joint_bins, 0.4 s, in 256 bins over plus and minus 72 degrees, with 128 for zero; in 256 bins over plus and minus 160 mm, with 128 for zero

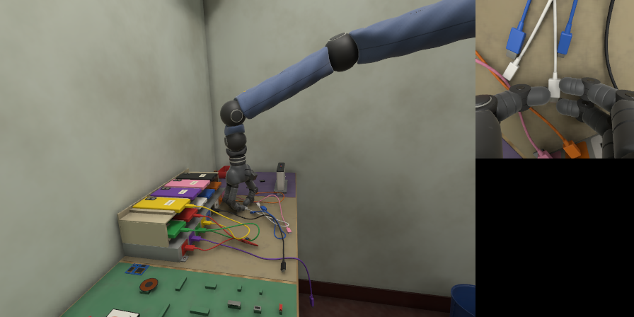R joints 87 24 -116 68 -67 6 66, 907 -226 807, -3 -6 -100, 35 94 -6, 8, tips 0 -17 158, 15 14 160, -15 13 160. Torso joints 789. Base. Camera 495 499 1200, 49 -84 -23, -87 -49 -5

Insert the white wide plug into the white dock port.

128 128 128 127 129 129 126 23 128 123 129 128 133 129 128 133 129 128 128 128 128
